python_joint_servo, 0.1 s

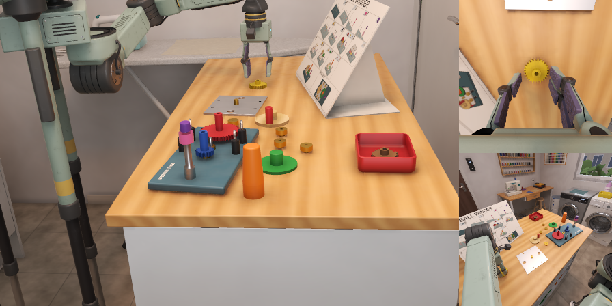R joints -66 106 78 102 72 98 80, 695 105 51, 0 0 -100, -88 48 0, 52. Torso joints 593. Base. Camera 253 -1428 473, 20 90 -40, 97 -24 -6
arm.servo_j([-1.155, 1.844, 1.360, 1.779, 1.256, 1.711, 1.398])
arm.gripper.move(0.052)
torso.move(0.593)
base.move(0.000, 0.000, 0.000)

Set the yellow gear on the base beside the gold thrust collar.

arm.servo_j([-1.156, 1.838, 1.367, 1.785, 1.263, 1.705, 1.397])
arm.gripper.move(0.032)
